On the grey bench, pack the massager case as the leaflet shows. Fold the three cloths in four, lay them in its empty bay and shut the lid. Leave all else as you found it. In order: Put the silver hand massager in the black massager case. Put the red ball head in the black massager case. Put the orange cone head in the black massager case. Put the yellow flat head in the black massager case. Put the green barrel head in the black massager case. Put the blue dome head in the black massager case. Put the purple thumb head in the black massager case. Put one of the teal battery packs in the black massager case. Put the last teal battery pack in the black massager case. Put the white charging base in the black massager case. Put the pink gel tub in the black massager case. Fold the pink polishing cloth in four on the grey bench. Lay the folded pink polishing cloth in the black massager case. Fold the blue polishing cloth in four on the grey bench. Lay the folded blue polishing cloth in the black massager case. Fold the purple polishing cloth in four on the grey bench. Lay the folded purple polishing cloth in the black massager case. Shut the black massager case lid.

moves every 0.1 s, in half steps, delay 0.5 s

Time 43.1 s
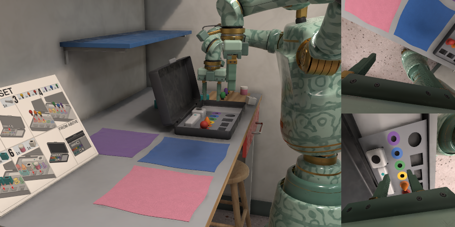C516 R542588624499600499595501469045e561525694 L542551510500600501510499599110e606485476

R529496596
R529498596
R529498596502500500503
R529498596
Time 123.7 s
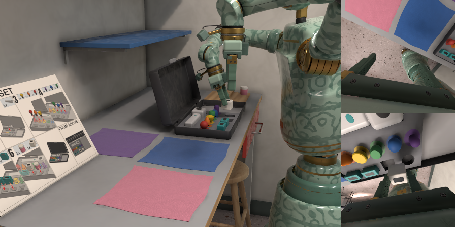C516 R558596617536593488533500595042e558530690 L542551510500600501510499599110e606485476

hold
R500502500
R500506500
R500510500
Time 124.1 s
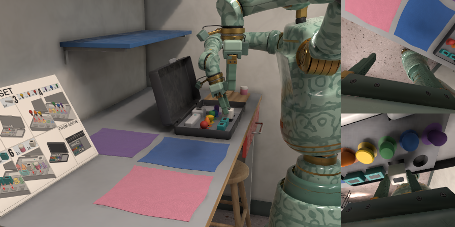C516 R558600614536593488532500595042e557531688 L542551510500600501510499599110e606485476

R500510500
R500510502
R500512502
R500514500
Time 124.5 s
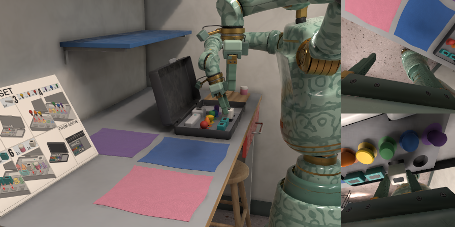C516 R557600614536593488532500595042e557531688 L542551510500600501510499599110e606485476

R502516500
R502514500
R500512500
R500506500
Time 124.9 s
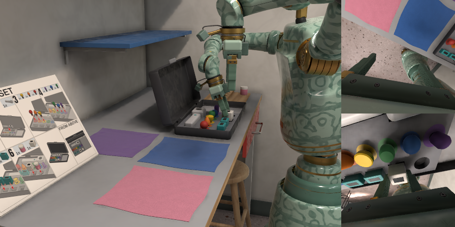C516 R557603614536593488532500595042e557533688 L542551510500600501510499599110e606485476

hold
hold
hold
R500500500500500500510
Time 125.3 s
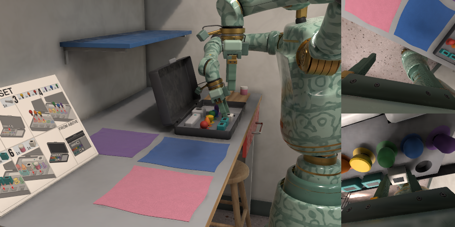C516 R557606614536593488532500595042e556535687 L542551510500600501510499599110e606485476

R500500500500500500507
R502498500
hold
hold
hold
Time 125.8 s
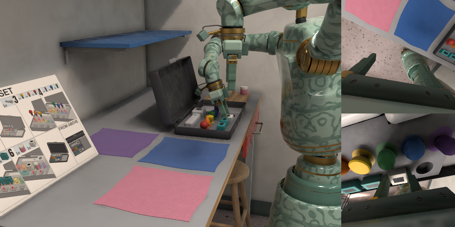C516 R557607614536593488532500595042e556535687 L542551510500600501510499599110e606485476

R500496502
R500480502
R502462500
R502448500
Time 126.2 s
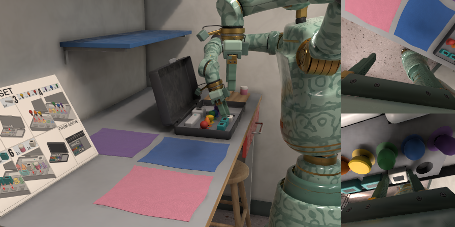C516 R557607614536593488532500595049e556535687 L542551510500600501510499599110e606485476

R502448500
R500466500
hold
hold
hold
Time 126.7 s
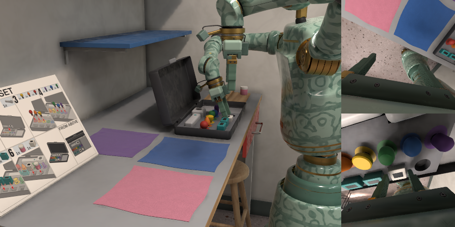C516 R557601614536593488532500595049e557531688 L542551510500600501510499599110e606485476

R498480539503514504503
R493462579504528507505
R496464593504532509500
R500474590504532507500
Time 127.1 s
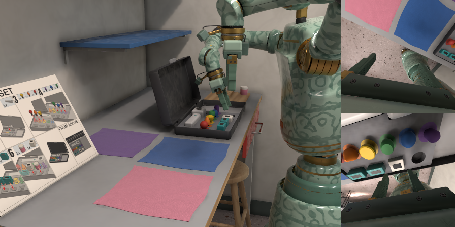C516 R557595614536593488531500595049e557529689 L542551510500600501510499599110e606485476

R505484587505532507500
R509492586509534506500
R513496585509534506500
R513496583509534506503e576494556
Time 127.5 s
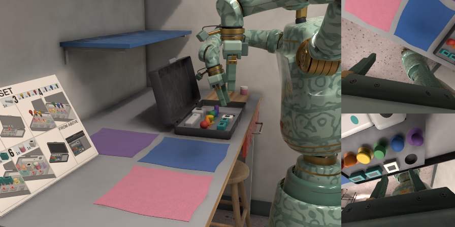C516 R556590625530594485544500590054e566525702 L542551510500600501510499599110e606485476

R512498581511534506500
R514498583511534506503
R517498584510532508500
R519500584510532508500
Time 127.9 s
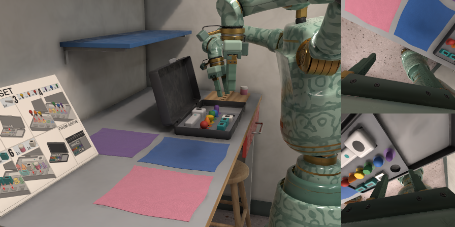C516 R557588644521596483565500576054e582524718 L542551510500600501510499599110e606485476

R521500584511534506500
R524500587511534504500
R530500590513532504500
R534502591515532501500
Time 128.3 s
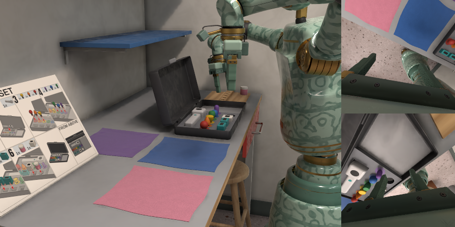C516 R560587662511598485582499557059e600525728 L542551510500600501510499599110e606485476

R539504592516532501500
R543506593516532501500
R545506595516532501500
R550508596516532499500e581538486
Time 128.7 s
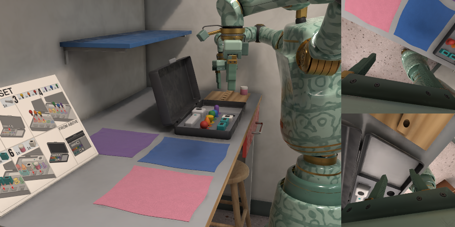C516 R565587680503599491594500535059e620531734 L542551510500600501510499599110e606485476

R549508594516530499500e574534483
R549510594516532499500e567524480
R549510592516530499500e561516480
R549512592514526499500e557504480
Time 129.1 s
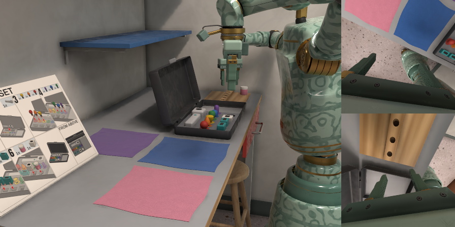C516 R573588700501600501599499511059e639539733 L542551510500600501510499599110e606485476

R549516590512520498500e551494482
R549520590510514498500e545480481
R548522588508512498500e538482484
R545524581508512498500e524496487
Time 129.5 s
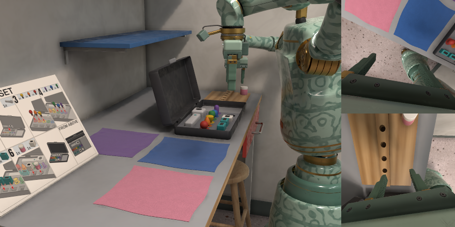C516 R584590721502599511599499487059e655545729 L542551510500600501510499599110e606485476

R529516551e515504491
R510506518
hold
hold
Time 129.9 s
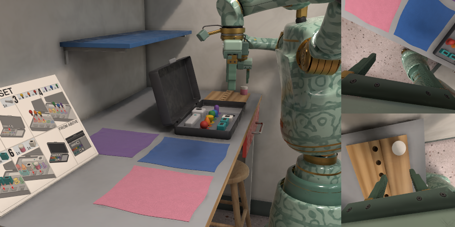C516 R594594740505598517596500473059e665543725 L542551510500600501510499599110e605484476

R502510502
R501522504
R501526506
R503526505
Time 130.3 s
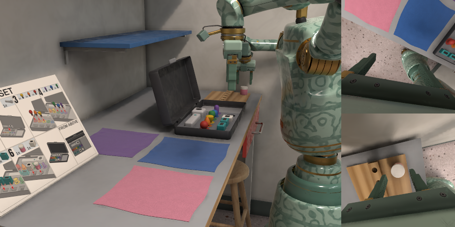C516 R599597749506598520595500469059e667543723 L542551510500600501510499599110e606485476

R503526504
R503524504
R501514504
hold
